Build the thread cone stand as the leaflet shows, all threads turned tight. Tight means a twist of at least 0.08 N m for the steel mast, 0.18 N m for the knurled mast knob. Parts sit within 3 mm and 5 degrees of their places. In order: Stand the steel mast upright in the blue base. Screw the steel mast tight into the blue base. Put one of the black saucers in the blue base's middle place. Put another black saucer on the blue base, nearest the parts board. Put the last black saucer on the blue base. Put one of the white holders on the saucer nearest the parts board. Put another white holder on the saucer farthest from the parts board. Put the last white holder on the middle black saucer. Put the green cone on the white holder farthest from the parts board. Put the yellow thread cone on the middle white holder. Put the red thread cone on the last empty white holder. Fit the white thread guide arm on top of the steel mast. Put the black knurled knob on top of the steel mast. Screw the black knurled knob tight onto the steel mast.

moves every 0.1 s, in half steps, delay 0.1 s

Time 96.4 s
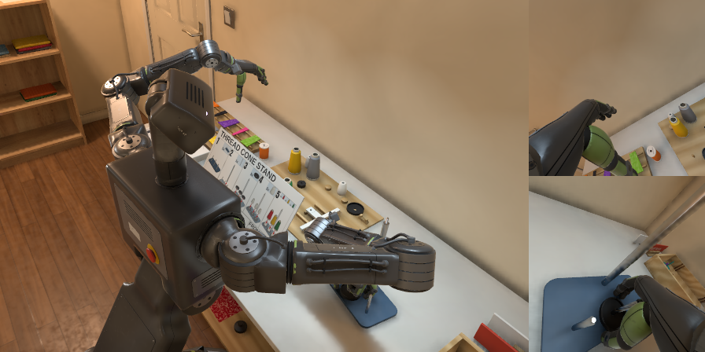C538 R573747441500600500595500470066t515507625i524587625m506589625r490541562l478540557e581663391 L501670586520596517427527438096t515512623i521394624m504394625r487393622l472396602e402657549

R500494498t500503500i499498500m500499500r500499502l500500501
R500468498t500500499i499500500m500498500r500499501
R500438498t500499500r500500501
R500416498t500499500r500500501
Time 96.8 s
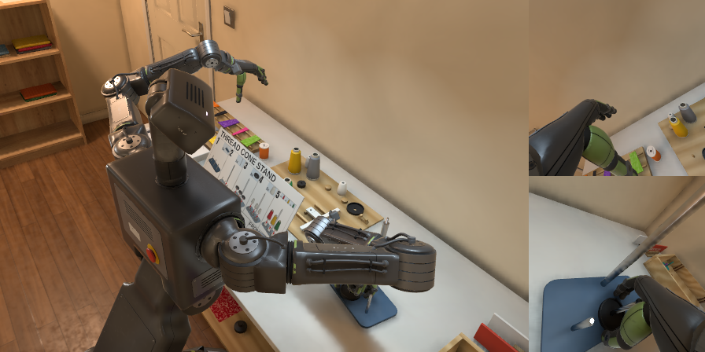C538 R573746441500600499595500470064t515508625i524586625m506588625r490540565l478539559e581662390 L501670586520596517427527438096t515512623i521394624m504394625r487393622l472396602e402657549

R498404498e492448481
R498400498e490444483
R498400498
R500402498
